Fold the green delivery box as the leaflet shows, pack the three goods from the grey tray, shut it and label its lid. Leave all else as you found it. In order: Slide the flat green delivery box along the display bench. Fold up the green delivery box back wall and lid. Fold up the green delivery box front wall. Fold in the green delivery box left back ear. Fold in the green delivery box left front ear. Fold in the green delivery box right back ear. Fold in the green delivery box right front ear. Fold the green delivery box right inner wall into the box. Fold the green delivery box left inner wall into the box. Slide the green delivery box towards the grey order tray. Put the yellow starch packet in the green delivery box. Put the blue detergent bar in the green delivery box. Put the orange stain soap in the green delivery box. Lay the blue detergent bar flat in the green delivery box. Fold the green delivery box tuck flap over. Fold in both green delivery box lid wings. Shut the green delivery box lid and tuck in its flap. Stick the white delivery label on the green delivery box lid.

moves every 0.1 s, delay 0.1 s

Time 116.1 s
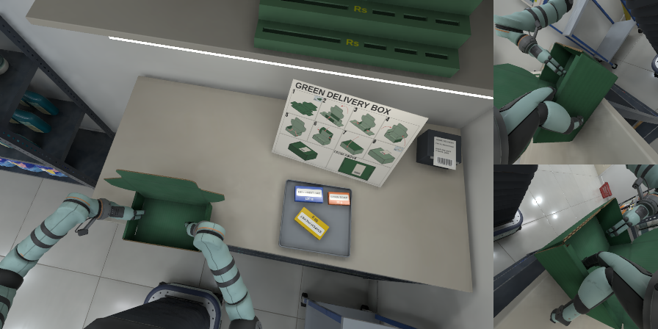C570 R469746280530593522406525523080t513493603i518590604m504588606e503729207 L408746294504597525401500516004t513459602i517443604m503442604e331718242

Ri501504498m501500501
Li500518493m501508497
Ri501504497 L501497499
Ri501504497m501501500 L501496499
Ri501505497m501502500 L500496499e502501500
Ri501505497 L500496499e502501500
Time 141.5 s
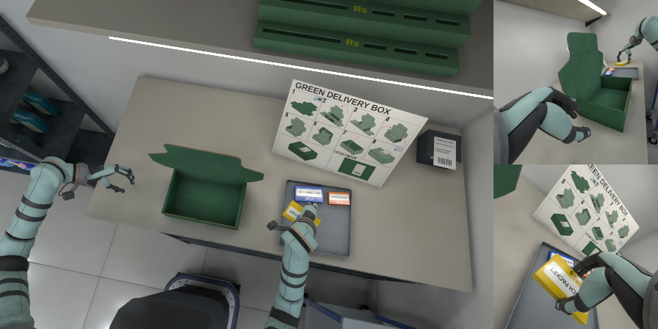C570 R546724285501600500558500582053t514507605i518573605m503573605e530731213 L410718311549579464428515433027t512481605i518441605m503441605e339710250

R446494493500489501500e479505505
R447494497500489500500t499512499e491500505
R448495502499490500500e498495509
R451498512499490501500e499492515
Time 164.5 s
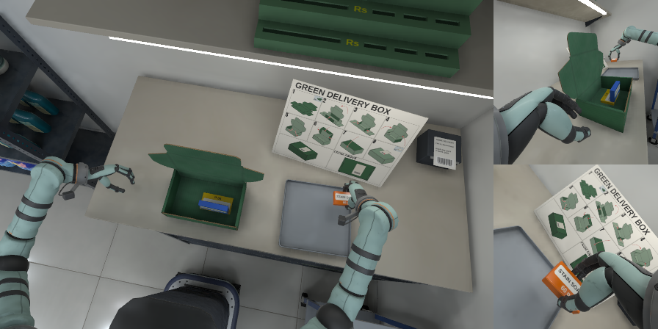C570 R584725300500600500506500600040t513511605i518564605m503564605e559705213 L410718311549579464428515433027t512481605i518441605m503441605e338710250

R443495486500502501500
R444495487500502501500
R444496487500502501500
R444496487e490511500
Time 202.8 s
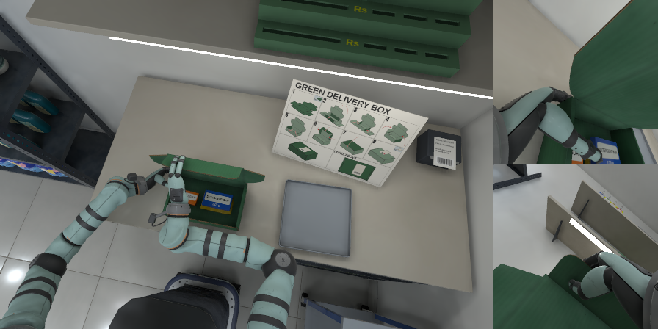C570 R456693319502543590509410543011t513540601i517564605m500563607e526698248 L448735320597512480489449415081t512510603i518411604m504410605e358724250

R499487491488500502500t500481503i501504500m503500499
R499487489493500501500i501498500m502498499
R499488489497500501500i500495500
R499491491t500499500i500495500
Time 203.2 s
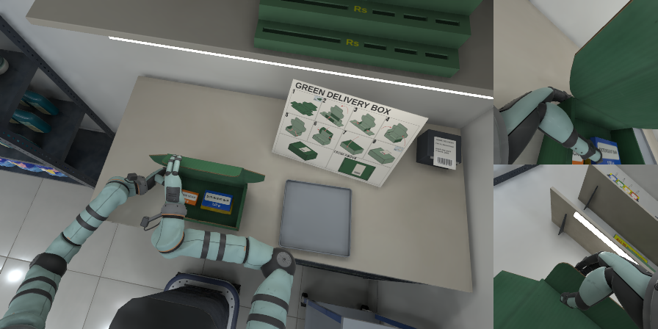C570 R455688315500556583511418556037t513517604i518570605m503564605e525697249 L448735320597512480489449415081t512510603i518411604m504410605e358724250

R500494494i500495500m500499500
R500497496i500495500
hold
hold
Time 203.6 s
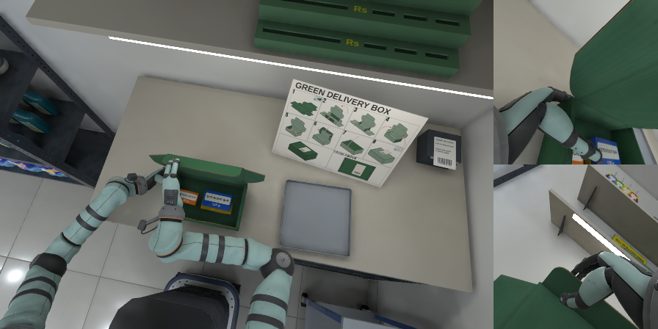C570 R455686313500557582511418556034t513517604i518564605m503563605e524698249 L448735320597512480489449415081t512510603i518411604m504410605e358724250

hold
hold
hold
R500499499
hold
hold
hold
hold
R501499499
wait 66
R501497500498500500500t500504500i500495500m500495500
R502496501497500501500
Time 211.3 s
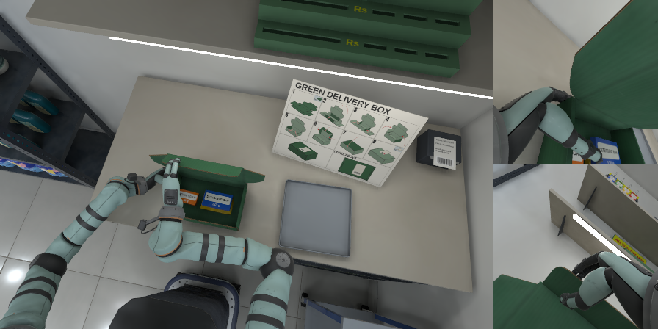C570 R455687314500557583511418556033t513517604i518563605m503562605e524698249 L448735320597512480489449415081t512510603i518411604m504410605e358724250

R502495502497501501500t500504500i500495500m500495500
R502495502497501501500t500504500i500495500m500495500
Rt500504500i500495500m500495500
Rt500504500i500495500m500495500
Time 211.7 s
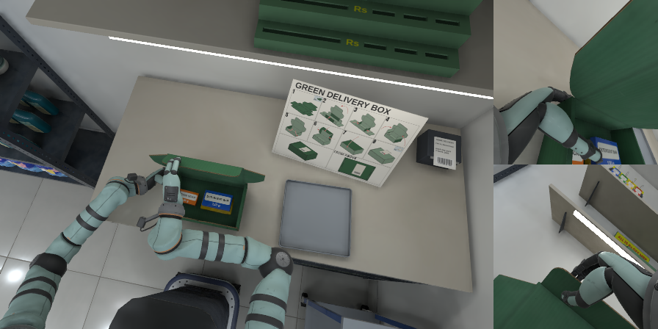C570 R456686315500560580513421560023t513521604i518557605m503556605e523697249 L448735320597512480489449415081t512510603i518411604m504410605e358724250

Rt500504500i500495500m500495500
Rt500504500i500495500m500495500
Rt500504500i500494500m500494500
Rt500504500i500494500m500494500
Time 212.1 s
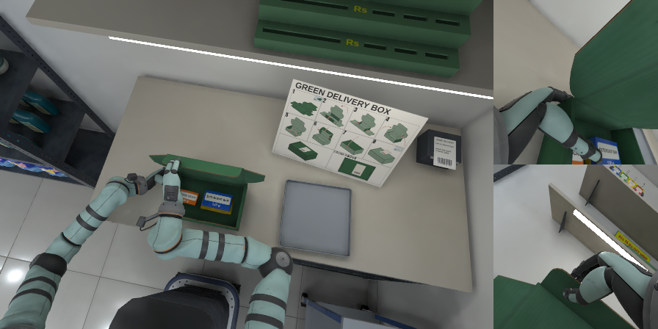C570 R456685315500561579513421560012t513525604i518551606m503551606e523697249 L448735320597512480489449415081t512510603i518411604m504410605e358724250

Rt500504500i500494500m500494500
Rt500505500i500494499m500499499
Rt500505500
Rt500505500i500498500
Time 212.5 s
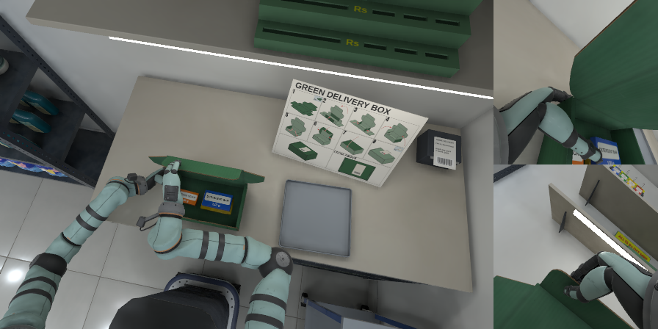C570 R456685315500561579513421560002t513530605i518545606m503545606e523697249 L448735320597512480489449415081t512510603i518411604m504410605e358724250

Rt500507497i499494498m500496499
Rt502521490i498483492m500491497
Rt505533480i497474485m501487494
Rt505535477i497473483m501487492
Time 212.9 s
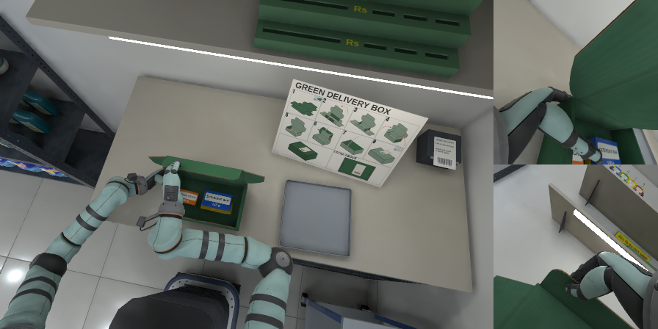C570 R456685315500561579513421560000t513533604i518543606m503543605e523697249 L448735320597512480489449415081t512510603i518411604m504411605e358724250

Rt505535477i497473483
Rm502487493
hold
hold
hold
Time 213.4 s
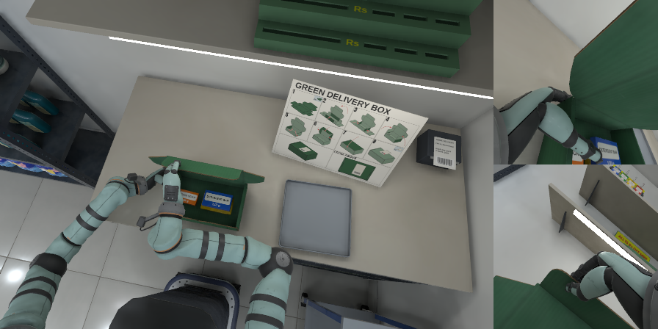C570 R456685315500561580513421560000t513534604i518543605m505543605e523697249 L448735320597512480489449415081t512510603i518411604m504411605e358724250

hold
hold
hold
hold
hold
hold
hold
hold
Rt505534478m500486491
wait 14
R500503496505500499500e504498499
R500509495510500498500
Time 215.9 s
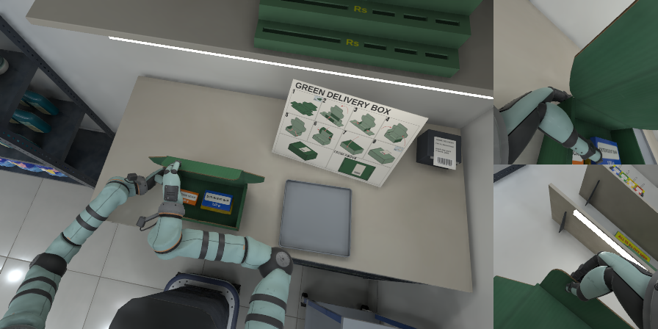C570 R456686315500560580513420559000t513534604i518543605m503543605e523697249 L448735320597512480489449415081t512510603i518411604m504411605e358724250

R501515497515500497500
R501520501519500496500
R502522504519500496500
R502521505516499497500e500505498
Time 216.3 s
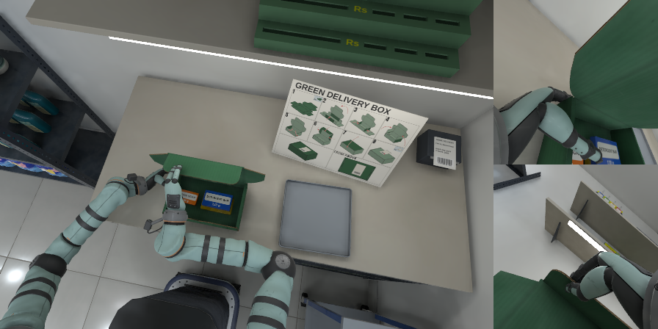C570 R455691314503538592508408538000t513533604i518542605m503543605e525699247 L448735320597512480489449415081t512510603i518411604m504410605e358724250

R502514504509499498500
Lm499500500
hold
R501502500
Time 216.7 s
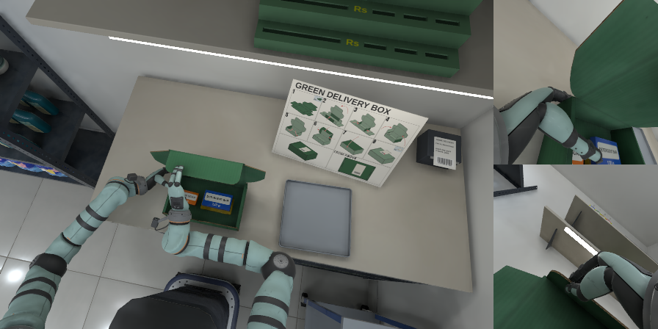C570 R456695316503526596505404526000t513533604i518542605m503544605e525700247 L448735320597512480489449415081t512510603i518411604m503410605e358724250

hold
hold
hold
hold
hold
Lm499501500
hold
hold
Lm500501500
hold
hold
hold
hold
hold
Lm500502500
hold
Ri497474484m501485491
hold
Lm499501501
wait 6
Lm500502500
hold
hold
hold
hold
hold
R501510505503500499500
R502517510506500499500 Lm500501500
R502518511505500499500
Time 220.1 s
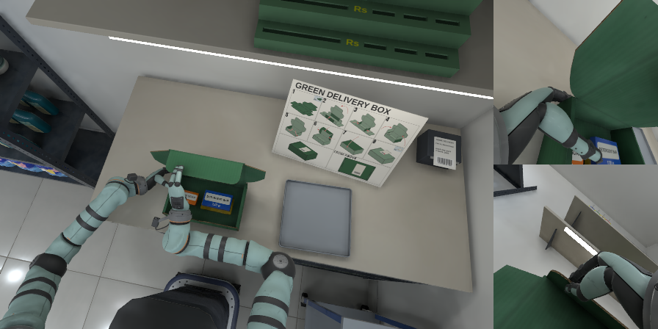C570 R456696316503524597504403523000t513533604i518542605m504544605e525701247 L448735320597512480489449415081t512510603i518411604m503410605e358724250

R502518509503500499500
R501515506t505536477m501484492
R501509502
R500497496491499502500e505496501 Lm499502500
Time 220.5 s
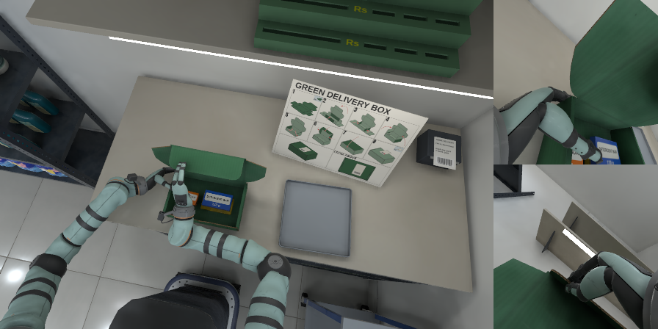C570 R457700320504514599503401514000t513533604i518544606m503547605e522703247 L448735320597512480489449415081t512510603i518411604m504410605e358724250

R499485490484500504500e509492502
R499476489478500505500e508490502 Lm499502500
R499473491476500505500e504490503
R500481494484500503500
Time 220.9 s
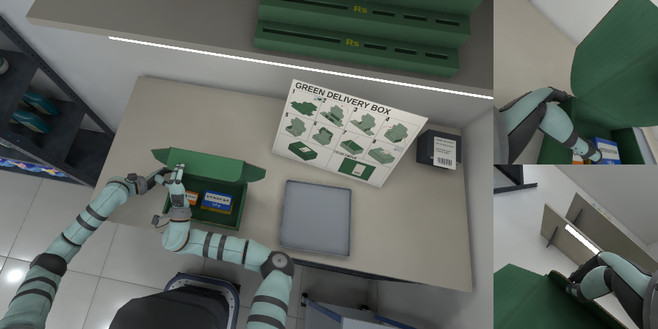C570 R456695317503532595507405531000t512533604i518543606m502545605e525700247 L449735321597512480489449415081t512510603i518411604m503411605e358724250

R500492497m502487493
hold
hold
hold
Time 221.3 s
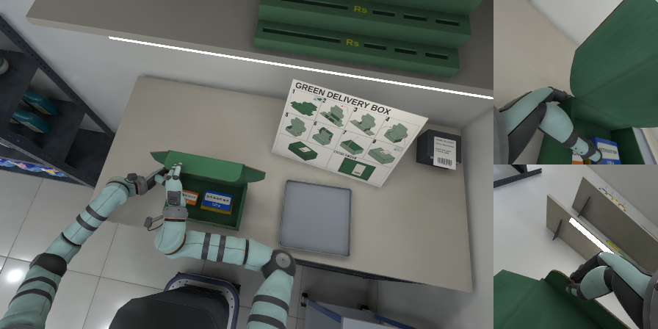C570 R456690316502545590509411544000t512534604i518543606m504544605e525698248 L449735320597512480489449415081t512510603i518411604m503411605e358724250

Lm500501501
hold
hold
hold
Lm500501500
hold
hold
hold
Lm500501500
hold
hold
hold
hold
hold
hold
hold
hold
hold
hold
hold
hold
hold
hold
hold
hold
hold
hold
hold
hold
Rt506536477i497474485
hold
Lm500500499
Lm500500499
Lm500501500
Lm500500501
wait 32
Ri496474485m500486492
hold
hold
Rt505535477i496475486
hold
hold
hold
hold
hold
hold
hold
hold
hold
hold
R500498498498500500500t503528485i497481490m500490494 Lt500493502i500507502m500503500
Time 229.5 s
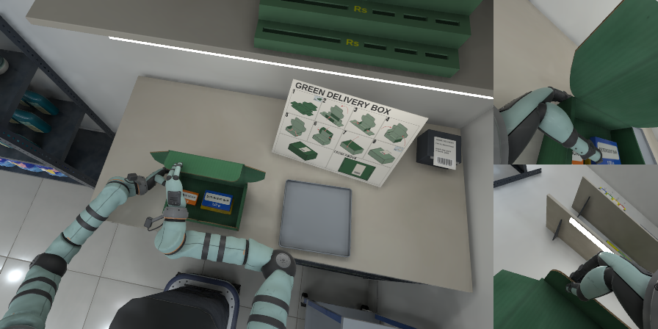C570 R456691316502544590509411544000t513534604i518543606m504544606e525698248 L449735320597512480489449415081t512510603i518411604m504410605e358724250

R500496496497500500500t501510496i499493497m500496498 Lt500487501i500513501m500509500
R500495496t500499500i500501500m501500500 L498498503t500485501i500515501m500502500
R500495497498500501500t500499500i500501500m501501500 L492497506t500489500i500499500m500498500
R500495498497500501500t500499500i500501500m500502500 L476495508t500490500i500493500
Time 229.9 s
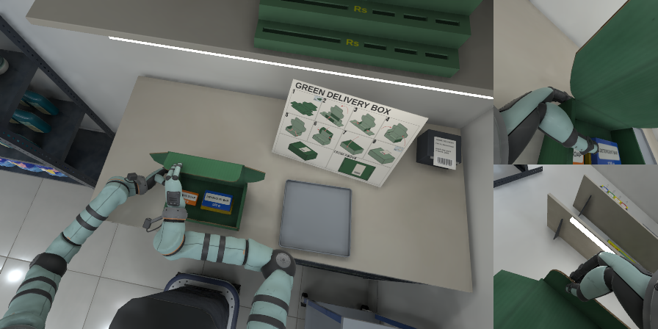C570 R456690315502547588509412546000t513533604i519544606m504545606e525698248 L448735321597512480489449415068t512499605i518423605m504414605e358724250

R501493495497500501500t500498500i500502500m500502500 L462493509t500488500
R503484481496499501500t500495500i500507500m500506500 L456486507t501492499i500509500m500505500
R510477468495499503500t500489500i499513499m500511499e508506494 L458479505t501500500i500502500m500502500
R529484471491498509500t500485500i499516499m500515499e525506486 L467473505504501503500t500497500i500505500m500507500
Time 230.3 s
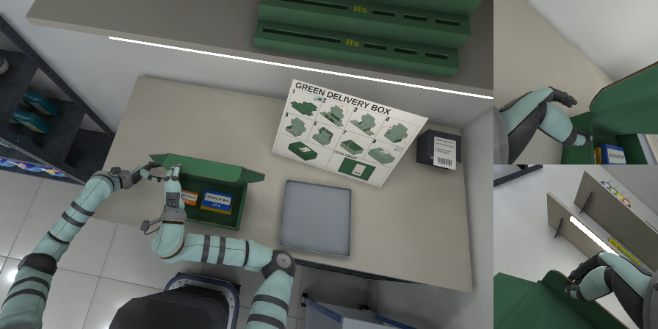C570 R456686312501552586511415551005t513530604i519547606m504548606e525699247 L434732325597512480489449415059t513487605i518419606m504412605e351720250

R549495482487496515500t500489500i499511499e545504475 L477469506509502507500i500507499m500510500
R559500489486495518500m500506500e556498467 L489467508514503511500i500510500m500512500
R560501490486495518500e557491461 L497467509518503514500i500511500m500512500
R558501489486495517500e556484454 L498465510520503515500i500505500m500512500
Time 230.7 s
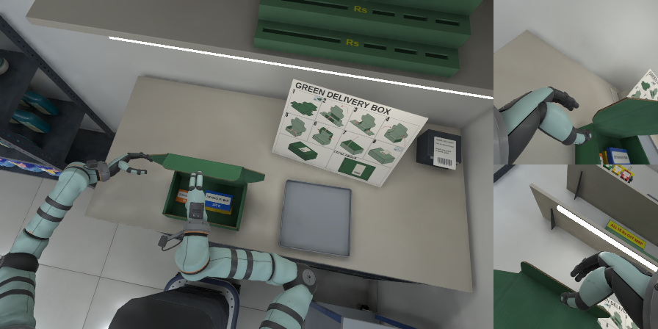C570 R473683302484564575523428566032t513517604i517562605m504562605e542700237 L422721329595524480491459409046t513484605i518429605m504423605e343712252

R557501489485495517500e553477448 L499464509520504515500i500505500m500512500
R556501489485495517500e548471443 L504462507520504515500t501494499i500505499m500502499
R555503491485495517500e539468442 L508463505519503514500t502477494i500516497m500505499
R551509502485495518500e526472454 L507476502512502509500t500497500i500503500m500502500
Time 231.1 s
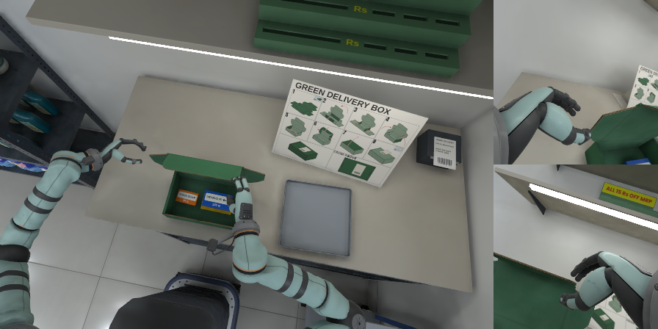C570 R498685297461572558533452582034t513516604i517562605m504562605e566691214 L422706333585550486492487401034t513483604i518436605m504435605e341703258

R546517515484494520500 L503491500t499507501i500497501
R542521524483494521500
R539521527484495520500
R528521528487496516500 Li500499500
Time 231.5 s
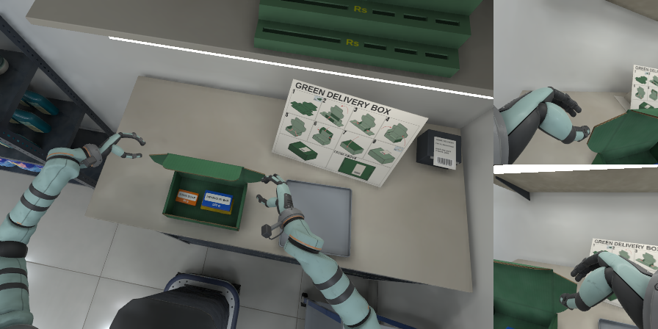C570 R518692302435568535534484593034t513516604i517562605m504562605e573681201 L424701334581558491491497400030t513480604i518439605m504437605e342700260

R515520526491497511500
R505514516495498506500
R501506506498499503500
R499501501
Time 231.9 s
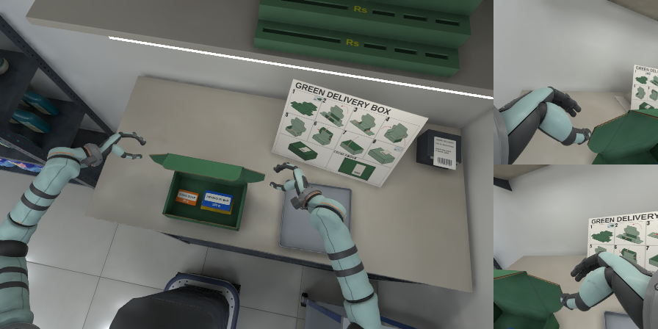C570 R526700312422559523531504595034t513516604i517562605m504562605e570685208 L424701335581558490491496400033t512483604i518438605m504437605e342700260

hold
hold
hold
hold
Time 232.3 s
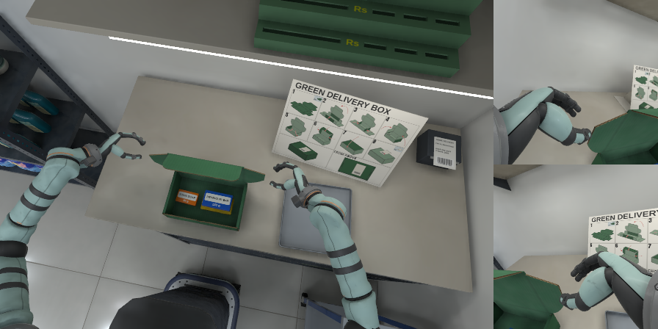C570 R526701313422558522530505595034t513516604i517562605m504562605e570685209 L424701334581558491491496400033t512483604i518438605m504437605e342700260

hold
hold
R499498499 L499499499
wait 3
R488504498503501499500t500505500i500496500m500495500 L509505489502492500500t500495500i500505500m500505500
R478510498505501499500 L517510480504486499500e503521488
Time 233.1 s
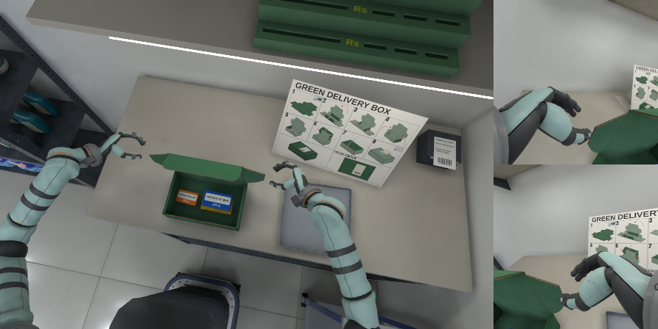C570 R526701313422558522530505595034t513516604i517562605m504562605e570685209 L424701335581558490491496400033t512483604i518438605m504437605e342700260

R478510499i500496500m500495500 L518509483503490499500t500495500i500505500m500505500e509521492
R483508501t500503500i500496500m499495500 L515507493t500496500i500506500m500505500e511512500
R488505502501500500500t500503500i500496500m499495500 L512506498t500496500i500506500m500505500
R491504502t500503500i500496500m500495500 L509504499t500496500i500506500m500505500
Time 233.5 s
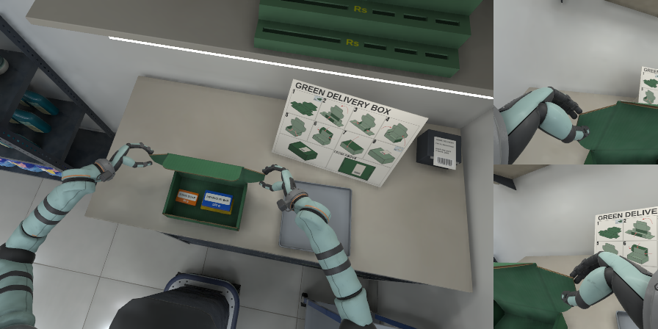C570 R518705313422558525531500595023t513521604i517558605m504556605e568689210 L431705329582557504505500400022t512478604i518444606m504443605e344707257

R493502500t500503500i500496500m500495500 L506502499t500496500i500506500m500505500
R495500499t500503500i500496500m500495500 L504501498t500496500i500506500m500505500
R496500499t500503500i500496500m500495500 L502500498501500500500t500496500i500506500m500505500
R497500499t500503500i500496500m500495500 L502500498t500496500i500506500m500505500
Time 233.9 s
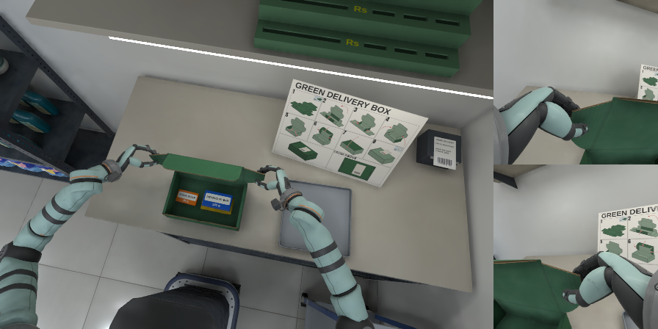C570 R515707314422557526531499595015t513524604i517553605m503550605e567690211 L434707329582557504505500400010t513473604i518451606m504449605e346709258

Rt500504500i500496500 Lt500495500i500506500m500505500
R498499499t500504500i500496500m500501499 L501499499t500495500m500505500
Rt500504500i500496500 L500499499t500495500m500505500
Rt500504500i500496500m500502500 Lt501492497i499507497m500503498
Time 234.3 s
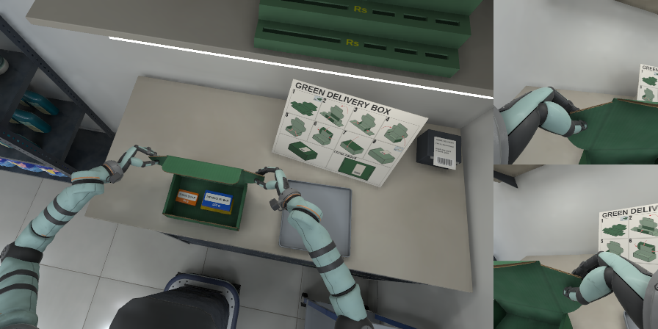C570 R514708314422557526531500595006t513528604i517548605m503547605e567691211 L435708329582557504505501400001t512469605i518457606m504455606e347709258

Rt500504500i500495500 Lt503477489i498516493m500507496
R500499499t500504500 Lt505464478i497524486m500511492
Rt499500500i500498500 Lt506462475i497525485m501511493
R499499498500502500500t501515494i499490495m500495498 L500499498500497500500t507462475i496526484m500512493
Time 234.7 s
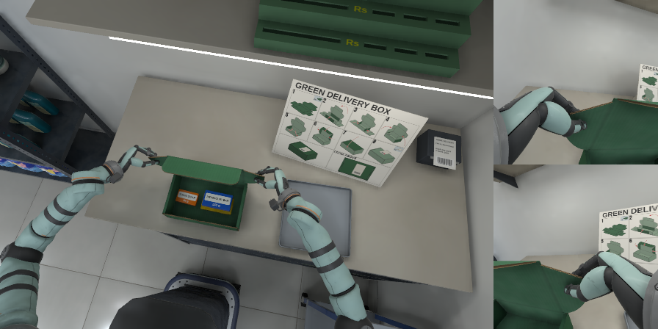C570 R514708314422557526531499595002t513531605i517544606m503549605e567691211 L435708329582557504505501400000t512468604i518459605m505457605e347709258

R498500494500510500500t503529485i498481489m501490495e500507495 L501500490501484500500t507463476
R496500490501519499500t505536477i498475484m501487493e497517491 L501502483502471500500
R496499488502523500500t505534478m501489494 L503502482503467499500
R495499490502525501500m500488494 L505502484504469498500
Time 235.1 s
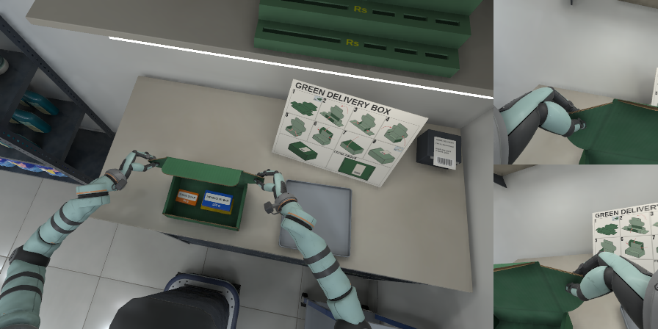C570 R513708312427558537545499589000t513535603i518543605m504546604e567694209 L435708326579557523527502404000t512467604i518460605m501456605e351716254

R493499489502527501500 L507502485505473497500
R490500487503529500500t507532479m500486492 L508503486506476497500
R488500487505529500500 L510503486507479498500
R486500489508526501500 L512503487508481498500
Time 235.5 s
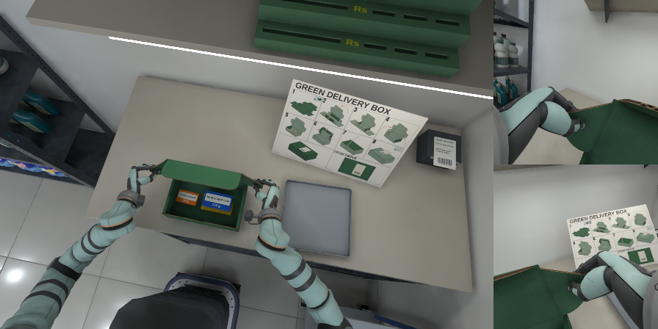C570 R512708308448556564576496565000t511536603i518543605m502548605e559710208 L436708321564550558564507423000t511467604i518459605m501457605e369730247

R483501491509523500500e449544506 L512503490508484498500
R482501492509520499500t508530481i497474484e442542503 L512503491508488499500
R482501493508517499500e446533499 L513502491508492500500
R482502494508513498500e454523498 L513502492508495500500t504463476i496528482m502508495
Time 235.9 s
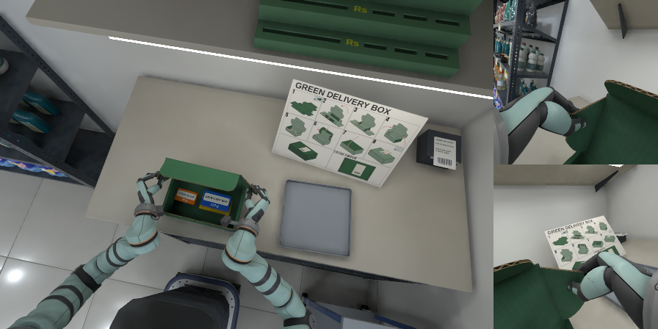C570 R508709304475546585594490533000t512537602i518544605m506547605e538728210 L440709317549541577580513442000t514467604i518458606m502460603e382735241

R482501497508510498500t507530481i497472483e464516498 L513502494506498500500
R482501498508507497500e471511498 L513503494504500500500
R484501500506503498500e480507498 L508508488504501499500
R485502500504500499500t504533479i497471482m498490494e487505497 L502515480504502499500
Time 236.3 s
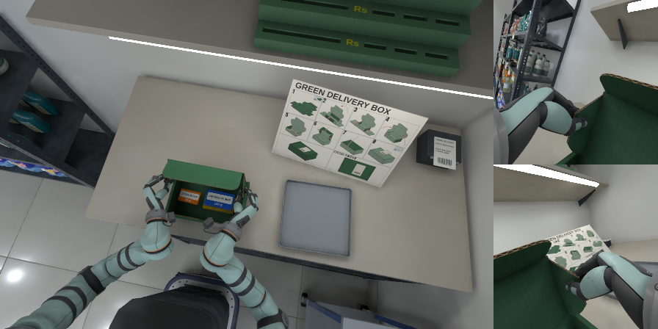C570 R502709303491537593598484515000t515535603i518545606m506544603e522736209 L444709314544533583584518449000t517467604i518457606m506458604e386736240

R486507492504498499500i498472483e491507487 L499522477504502499500
R489513483504497499500e493511475 L498528478504502499500t500465477e485510476
R491521479504497499500m501493496e493512466 L498532482503503499500e487510473
R493525479504498499500e496510465 L498531486e490508473
